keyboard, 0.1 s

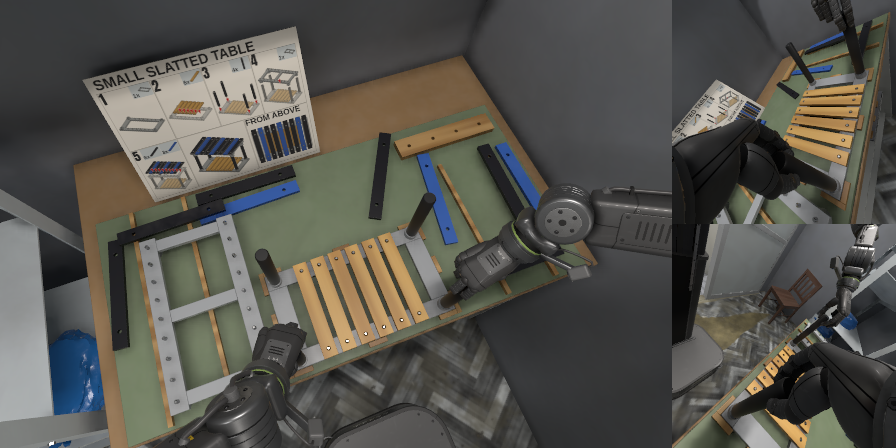R 242 648 156, 2 100 0, -87 2 -49, 18, tips 13 22 104, 20 52 105, 5 53 106, -8 34 51, -17 33 46. L -58 648 45, -1 100 -3, -22 -3 -97, 17, tips 12 -24 104, 20 -54 106, 5 -53 105, -8 -33 51, -17 -34 46. Base. Camera 847, 2 92 38, 100 -2 0

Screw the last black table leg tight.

R> w1 e7 x15 little 0 0 -1 L> r1 e7 x15 ring 0 0 -1
